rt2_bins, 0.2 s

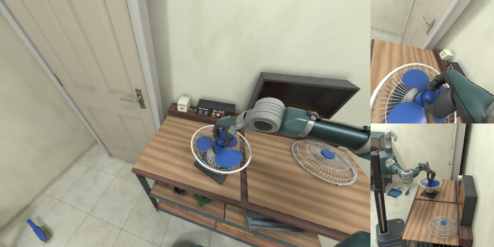R 454 -211 195, -1 1 -100, 93 37 0, 26, tips 14 23 124, 24 63 125, 6 65 126, -10 42 57, -21 41 52. Base. Camera 136 -16 594, 74 -10 -67, -14 -99 0

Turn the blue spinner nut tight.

0 128 128 127 128 129 59 224 128 127 129 128 128 128 128 127 127 127 129 128 128 129 127 128 128 128
